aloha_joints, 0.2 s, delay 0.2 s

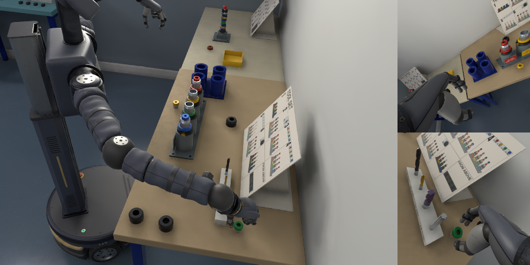R joints 86 82 -97 46 128 -58 -57, 472 -712 57, 0 0 -100, 98 18 0, 42, tips 15 18 125, 24 75 126, 6 75 125, -10 40 66, -22 39 60. L joints -31 102 67 123 100 -80 31, 420 299 303, 0 0 -100, -96 26 0, 46, tips 15 -16 124, 24 -77 125, 6 -78 125, -10 -40 66, -21 -39 59. Torso joints 601. Base. Camera 108 -1230 937, 28 71 -65, 95 -31 6
[-0.549, 1.786, 1.172, 2.147, 1.747, -1.405, 0.546, 0.48, 0.015, -0.016, 0.124, 0.024, -0.077, 0.125, 0.006, -0.078, 0.125, -0.010, -0.040, 0.066, -0.021, -0.039, 0.059, 1.509, 1.431, -1.701, 0.810, 2.236, -1.019, -0.997, 0.44, 0.015, 0.018, 0.125, 0.024, 0.075, 0.126, 0.006, 0.075, 0.125, -0.010, 0.040, 0.066, -0.022, 0.039, 0.060, 0.601, 0.000, 0.000, 0.000]

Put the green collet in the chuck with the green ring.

[-0.549, 1.786, 1.172, 2.147, 1.748, -1.405, 0.546, 0.49, 0.015, -0.016, 0.124, 0.024, -0.077, 0.125, 0.006, -0.078, 0.125, -0.010, -0.040, 0.066, -0.021, -0.039, 0.059, 1.461, 1.418, -1.702, 0.794, 2.282, -0.989, -1.028, 0.44, 0.015, 0.018, 0.125, 0.024, 0.076, 0.126, 0.006, 0.075, 0.125, -0.010, 0.040, 0.065, -0.021, 0.039, 0.060, 0.601, 0.000, 0.000, 0.000]
